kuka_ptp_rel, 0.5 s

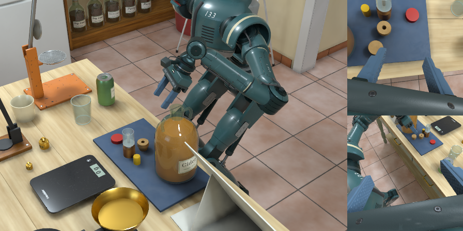R joints 114 40 -33 110 -58 92 18, 254 -86 462, 28 77 -57, 96 -24 14, 110. L joints 55 70 -26 117 -102 93 31, 468 339 164, 53 -12 -84, -12 -99 7, 61. Torso joints 274. Base. Camera 1032 1488 1054, -38 -71 -60, -89 46 1

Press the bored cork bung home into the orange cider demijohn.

L: PTP_REL {A1 7.17, A2 -12.57, A3 -10.99, A4 -14.15, A5 -14.18, A6 10.29, A7 9.68}
